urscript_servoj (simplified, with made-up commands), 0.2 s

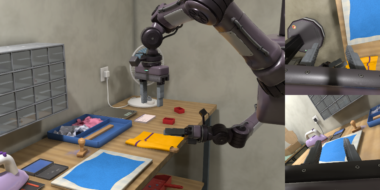R joints 6 32 -70 112 48 -4 -137, 464 12 953, 91 41 7, 39 -80 -46, 47. L joints 142 35 -127 107 -76 38 42, 460 187 1122, -1 0 -100, 94 -35 -1, 59. Torso joints 741. Base. Camera 75 1174 1405, 38 -89 -24, -92 -39 -1
right: servoj([0.1132, 0.5632, -1.2265, 1.9590, 0.8296, -0.0679, -2.3888])
right: rq_move(146)
left: servoj([2.4787, 0.6098, -2.2207, 1.8590, -1.3188, 0.6695, 0.7372])
left: rq_move(118)
set_torso([0.741])
set_base([0.000, 0.000, 0.0000])

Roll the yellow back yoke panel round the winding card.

right: servoj([0.0032, 0.5235, -1.1818, 1.9462, 0.9711, -0.0342, -2.6153])
set_base([0.000, 0.000, 0.0001])
